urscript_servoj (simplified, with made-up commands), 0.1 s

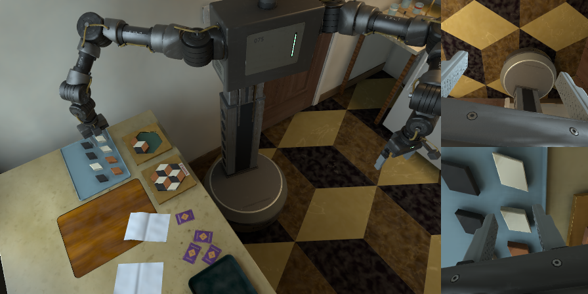R joints 83 129 -124 93 -51 3 34, -30 -708 52, 1 1 -100, -33 94 1, 44. L joints 105 31 -114 90 -73 13 148, 571 272 206, 0 0 -100, 0 -100 0, 110. Torso joints 890. Base. Camera 947 -482 1108, -57 19 -80, 34 94 -2
right: servoj([1.4554, 2.2572, -2.1628, 1.6214, -0.8880, 0.0507, 0.5887])
right: rq_move(152)
left: servoj([1.8250, 0.5357, -1.9963, 1.5677, -1.2775, 0.2190, 2.5886])
left: rq_move(0)
set_torso([0.890])
set_base([0.000, 0.000, 0.0000])

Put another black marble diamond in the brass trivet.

right: servoj([1.4613, 2.1977, -2.2074, 1.4215, -0.8553, 0.1639, 0.4684])
set_base([0.000, 0.000, 0.0003])
